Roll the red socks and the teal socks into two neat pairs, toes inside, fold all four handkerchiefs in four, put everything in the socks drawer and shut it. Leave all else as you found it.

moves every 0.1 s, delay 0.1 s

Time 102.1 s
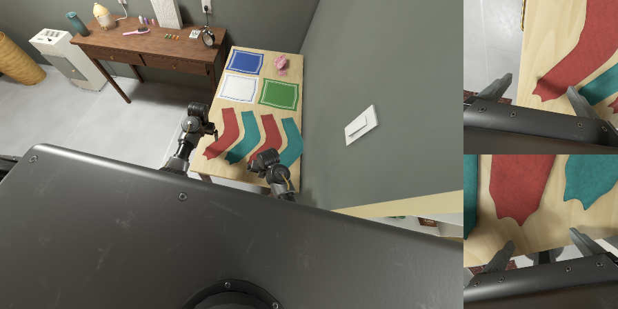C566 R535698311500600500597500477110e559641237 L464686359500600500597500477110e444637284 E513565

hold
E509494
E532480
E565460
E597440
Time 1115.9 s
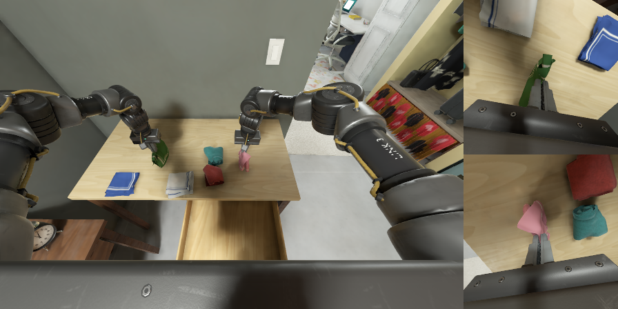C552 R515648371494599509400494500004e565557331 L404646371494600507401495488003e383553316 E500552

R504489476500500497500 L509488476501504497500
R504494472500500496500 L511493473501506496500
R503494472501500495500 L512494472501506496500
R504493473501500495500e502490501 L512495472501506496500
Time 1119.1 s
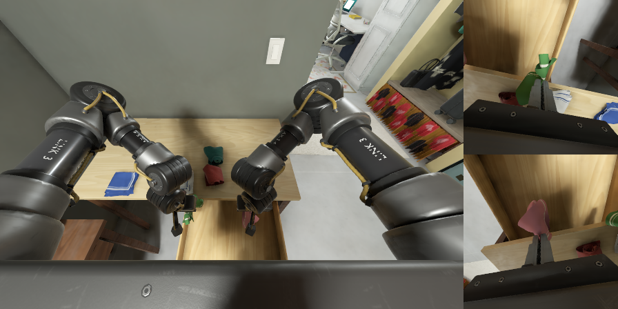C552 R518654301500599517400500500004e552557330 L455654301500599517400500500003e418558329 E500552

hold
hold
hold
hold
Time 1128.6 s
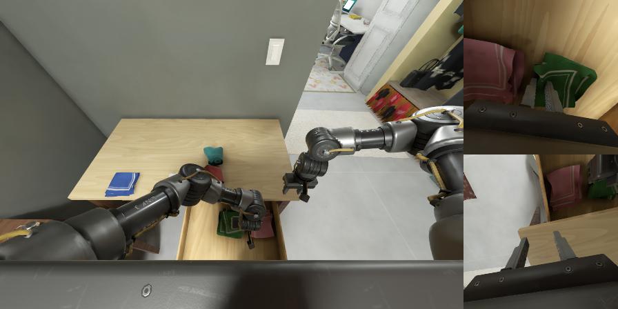C552 R564659320500600500400500500051e618562313 L510708299488598516401488500018e468608304 E500552

L503499500500500497500
L505498500500500496500
L507498499500500496500
L505498500500500497500
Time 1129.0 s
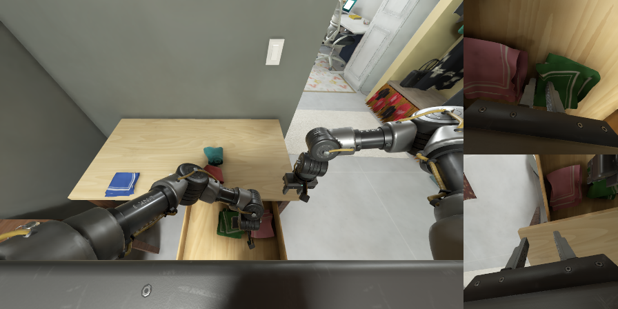C552 R564659320500600500400500500051e618562313 L511707299493598516400493500021e466608305 E500552

L503499500500500498500
L501500500500500499503
hold
hold
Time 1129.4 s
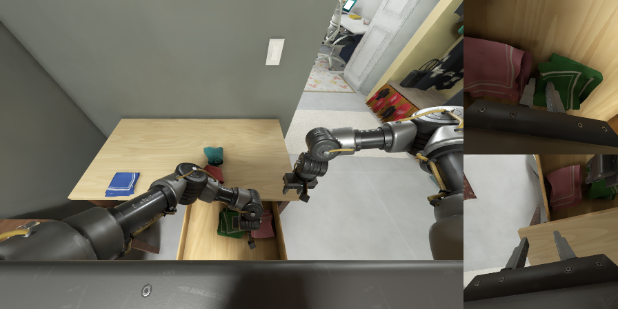C552 R564659320500600500400500500051e618562313 L512707299495599516400495500024e465608306 E500552

hold
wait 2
L500491499500500499500
L500483499500500497500
L500480499500500496500
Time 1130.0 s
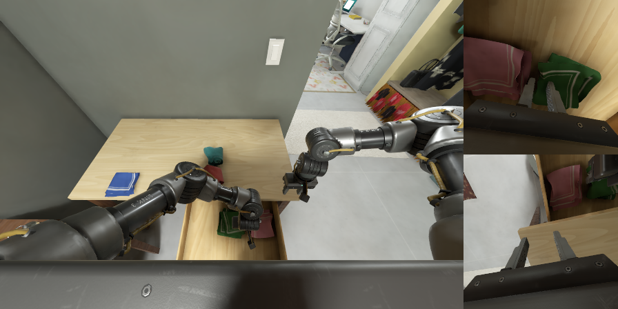C552 R564659320500600500400500500051e618562313 L512703299497599516400497500024e463606307 E500552

L498479498500500497504
L491474499500500498500
L484469500499500499506e487479519
L479467502e491468523
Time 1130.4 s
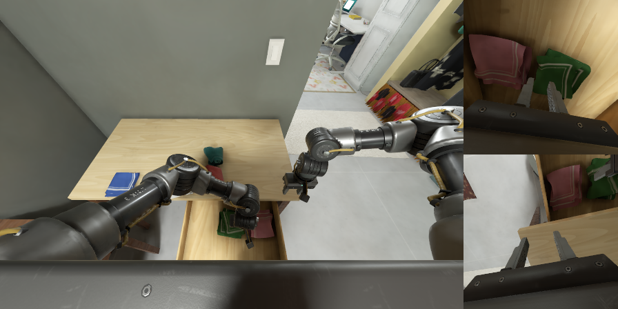C552 R564659320500600500400500500051e618562313 L509692298501599515400501500030e458601313 E500552

L478466502e496460524
L478466501499500501500e498456522
L477467501498500501503e493460519
L472474508e479469517
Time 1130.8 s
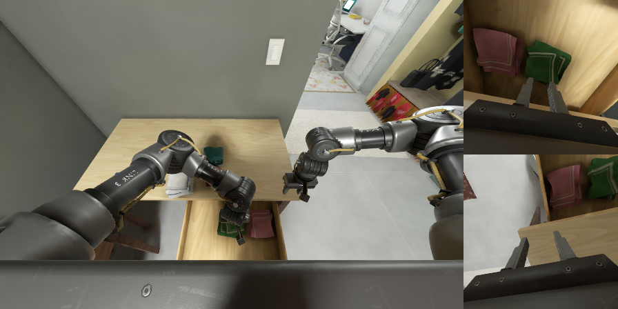C552 R564659320500600500400500500051e618562313 L500678299501599515400501500033e456584322 E500552

L466481515
L464485519498500500500
L463485520498500500504
L464486519
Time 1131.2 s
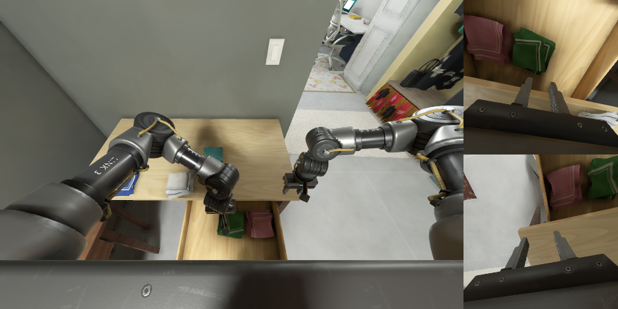C552 R564659320500600500400500500051e618562313 L486671306501599512400501500037e440576327 E500552

L465486518499500501500
L465485519498500501500
L465486519
L463492521
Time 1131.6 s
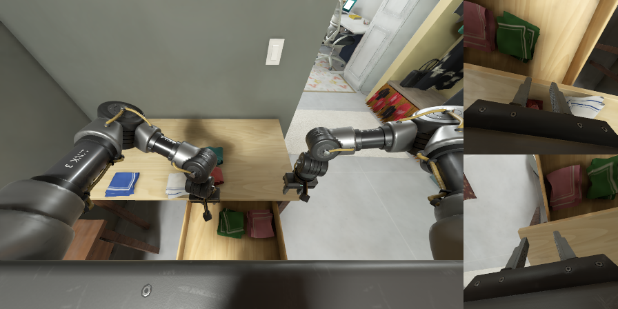C552 R564659320500600500400500500051e618562313 L472665313500599511400500500037e426570329 E500552

L462499521499500500500
L461502523e455491490
L462503522
L462502522
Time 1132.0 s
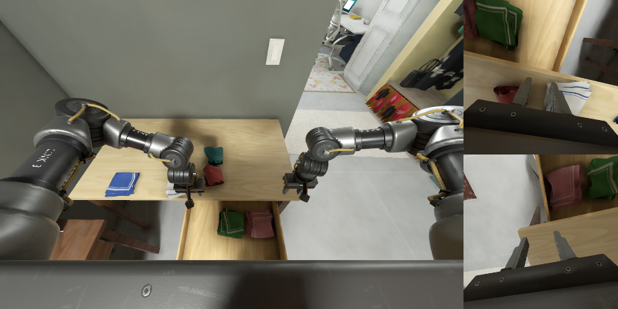C552 R564659320500600500400500500051e618563313 L455665323500600510400500500037e403565324 E500552

L462502522
L462502523499500500500
L462503523
L463502522
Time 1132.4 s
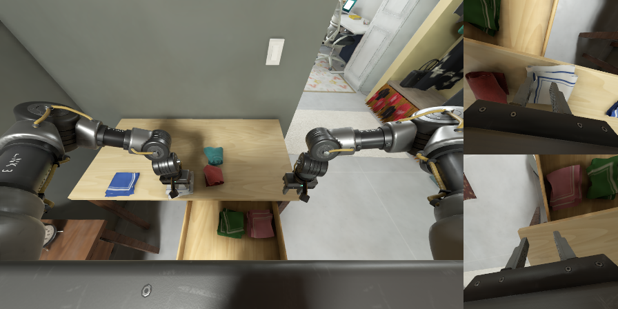C552 R564659320500600500400500500051e618563313 L439666333500600509400500500037e388563318 E500552

L464503521500500499500
L469507518500498498500
L475512513500496497500e484502489
L480514511501495496500
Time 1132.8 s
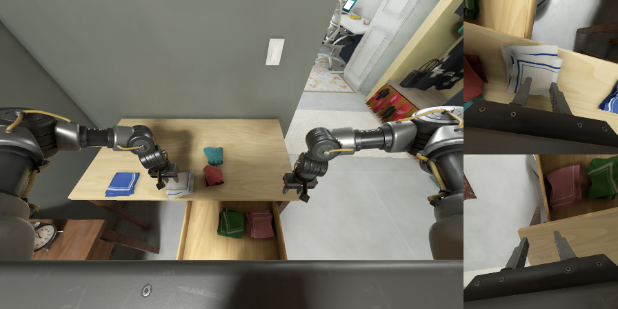C552 R564659320500600500400500500051e618562313 L426669341502600508400503497037e380563313 E500552

L481513510501495496500
L488508506
L495503502500499499500
hold
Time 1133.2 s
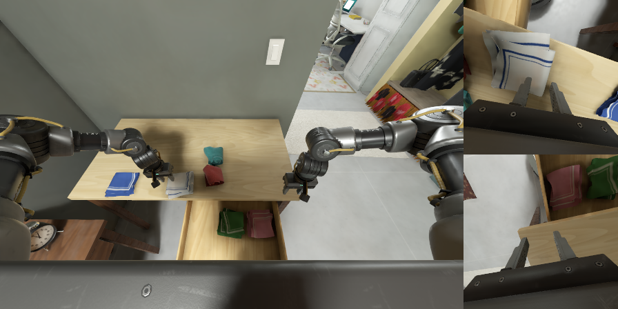C552 R564659320500600500400500500051e618562313 L420673343506599509400506493037e377565310 E500552

hold
hold
hold
L500513498500500500504
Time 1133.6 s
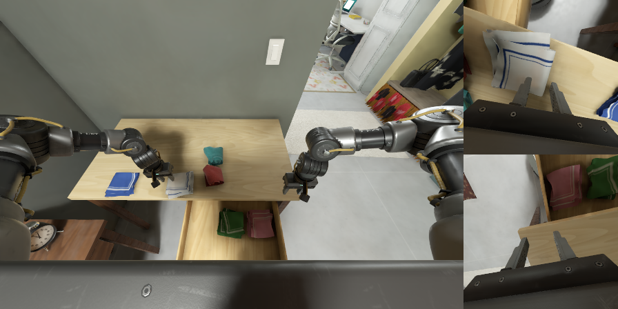C552 R564659320500600500400500500051e618562313 L420673343506599509400506493037e376565310 E500552

L500524496
L500523496
L500513499
L500506499
